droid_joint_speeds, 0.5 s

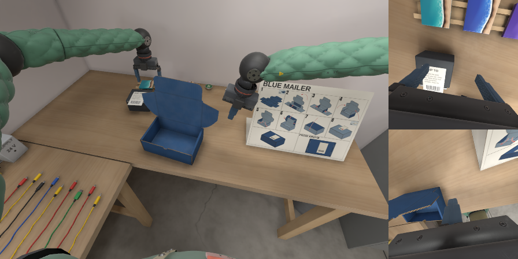R joints 104 48 -112 126 -89 66 -86, 626 -126 195, 4 16 -99, -31 -94 -17, 0. L joints 94 35 -107 72 99 -80 29, 950 277 140, -6 1 -100, -11 -99 0, 110. Torso joints 757. Base. Head 2 48. Camera 144 3 654, 66 2 -75, 3 -100 0

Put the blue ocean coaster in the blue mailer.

[0.00, 0.00, 0.00, 0.01, -0.01, 0.00, 0.01, 1.00, -0.18, -0.52, 0.06, -0.93, 0.05, 0.05, -0.26, 0.00, 0.005, 0.000, 0.000, -0.002, 0.00, 0.00]
